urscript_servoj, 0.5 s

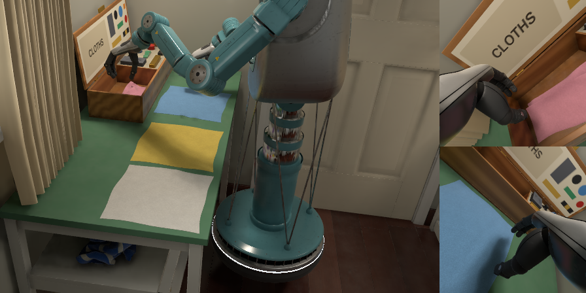R joints -9 15 -27 133 -15 -78 32, 346 -153 790, 2 0 -100, 100 -2 2, 77, tips 15 3 124, 21 96 126, 4 95 125. L joints 44 11 -42 93 5 -83 43, 573 88 863, 5 0 -100, -100 -2 -5, 43, tips 15 -18 124, 21 -76 125, 4 -77 126. Torso joints 301. Base. Camera 88 1511 1493, 8 -85 -52, -99 -14 7
servoj([-0.1598, 0.2702, -0.4715, 2.3173, -0.2550, -1.3637, 0.5578]) # right
rq_move(49) # right
set_thumb([0.015, 0.003, 0.124]) # right
set_index([0.021, 0.096, 0.126]) # right
set_middle([0.004, 0.095, 0.125]) # right
servoj([0.7607, 0.1992, -0.7330, 1.6269, 0.0911, -1.4492, 0.7578]) # left
rq_move(140) # left
set_thumb([0.015, -0.018, 0.124]) # left
set_index([0.021, -0.076, 0.125]) # left
set_middle([0.004, -0.077, 0.126]) # left
set_torso([0.301])
set_base([0.000, 0.000, 0.0000])

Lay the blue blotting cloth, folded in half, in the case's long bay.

servoj([-0.1727, 0.2748, -0.4705, 2.2850, -0.2608, -1.3201, 0.5704]) # right
rq_move(91) # right
set_thumb([0.015, 0.009, 0.124]) # right
set_index([0.021, 0.087, 0.126]) # right
set_middle([0.004, 0.087, 0.125]) # right
servoj([0.6296, 0.2290, -0.7774, 1.8864, 0.0180, -1.5971, 0.8139]) # left
rq_move(87) # left
set_thumb([0.015, -0.007, 0.124]) # left
set_index([0.021, -0.086, 0.125]) # left
set_middle([0.004, -0.085, 0.126]) # left
set_base([0.000, 0.000, 0.0001])
